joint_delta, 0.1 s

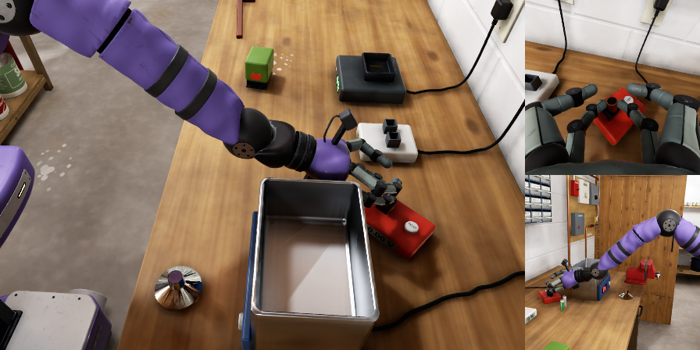R joints -11 52 -8 84 12 -24 75, 864 53 86, 93 -3 -36, 5 -98 21, 36, tips 18 -26 131, 18 26 131, -18 14 149, -18 -16 150. Torso joints 532. Camera 676 -383 575, -3 67 -74, 100 6 1

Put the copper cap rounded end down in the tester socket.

R496500498500504500499501t500499500i500500500m500495498r500505498
